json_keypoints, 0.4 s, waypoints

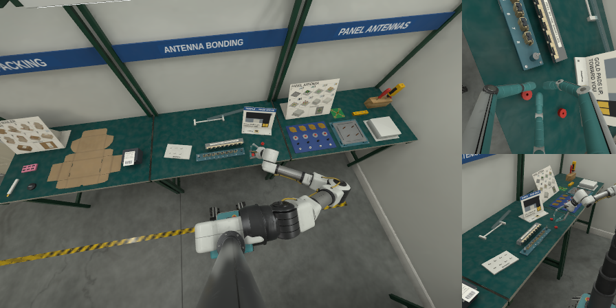R 523 -256 82, 53 18 -83, 63 -74 24, 15, tips 0 -14 199, 12 7 200, -12 7 199. Base. Camera 36 -20 1160, 41 -6 -91, -16 -99 -1
{"arm": {"points": [459.7, -277.9, 181.4, 512.5, -243.6, 77.8, 534.3, -269.3, 86.2], "thumb": [0.0, -13.9, 199.4], "index": [12.0, 7.2, 199.6], "middle": [-11.6, 6.8, 199.4]}, "base": [0.0, 0.0, 0.000]}

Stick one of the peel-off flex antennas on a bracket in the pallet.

{"arm": {"points": [527.1, -216.0, 151.7, 595.4, -177.7, 59.1, 616.7, -202.6, 71.1], "thumb": [0.0, -13.3, 199.6], "index": [12.1, 7.3, 199.5], "middle": [-11.6, 6.3, 199.3]}}
